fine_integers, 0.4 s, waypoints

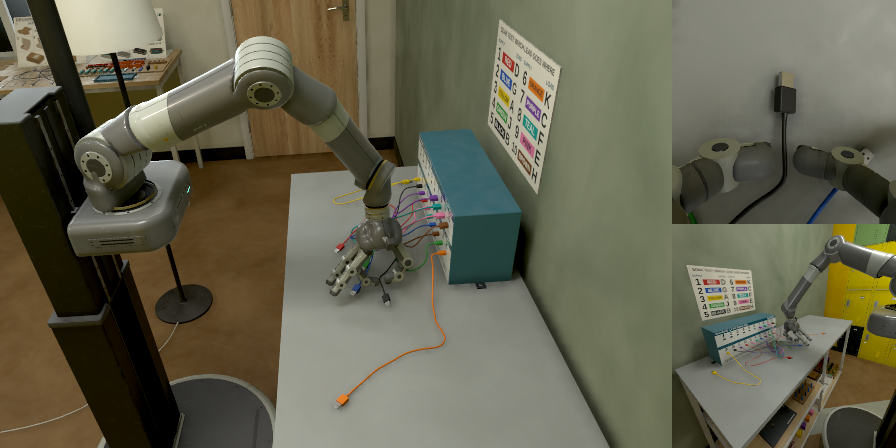R 617 1 29, 3 -26 -97, -99 -15 1, 12, tips 0 -19 157, 30 124 157, 0 16 160, -30 125 157. Base. Camera 510 -1015 893, 0 83 -55, 100 -4 -5
61681,86,2914,22362,-19240,2788,1178,0,-1859,15746,3034,12449,15710,0,1649,16001,-3034,12463,15697,0,0,0

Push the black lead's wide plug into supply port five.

61966,-1868,3380,21515,-18388,3494,196,0,-1459,15746,3034,12462,15697,0,1149,16001,-3034,12466,15693,-9,1,3
